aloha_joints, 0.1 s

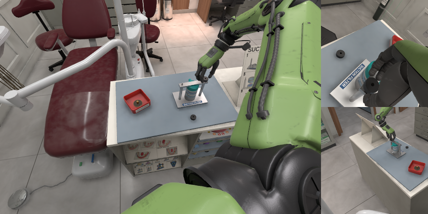R joints -60 126 58 77 51, 440 -489 156, -5 -3 -100, 7 100 -3, 34, tips 15 22 124, 24 71 125, 6 71 125, -10 41 62. Torso joints 678. Base. Camera 113 -38 623, 50 -30 -81, -52 -86 0
[-1.040, 2.193, 1.010, 1.351, 0.883, 0.36, 0.015, 0.022, 0.124, 0.024, 0.071, 0.125, 0.006, 0.071, 0.125, -0.010, 0.041, 0.062, 0.678, 0.000, 0.000, 0.000]

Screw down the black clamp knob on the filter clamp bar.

[-1.109, 2.238, 0.937, 1.466, 0.609, 0.36, 0.015, 0.021, 0.124, 0.024, 0.071, 0.125, 0.006, 0.071, 0.125, -0.010, 0.040, 0.066, 0.678, 0.000, 0.000, 0.000]
